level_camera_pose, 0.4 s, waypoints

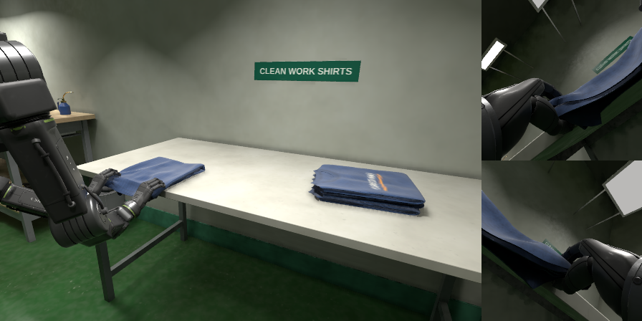R -304 405 917, 52 26 81, 14 -97 22, 22, tips 13 25 103, 18 58 105, 3 61 105, -11 60 102, -23 61 92. L -501 409 1014, 44 21 87, -10 98 -19, 36, tips 13 -17 104, 17 -65 105, 3 -67 105, -10 -63 102, -23 -65 92. Base. Camera 408, 0 30 96, 100 -1 0
R424601479552526581514403522022t500500500i500500500m500500500r500500500l500500500 L375602503544521587490598481036t500500500i500500500m500500500r500500500l500500500 B500500500

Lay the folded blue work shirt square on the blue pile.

R424601479552526581514403522026t499496501i500500501m500498501r500498500l500499500 L374601503544521587490598481000t502479494i500514497m500510498r500508500l500508500
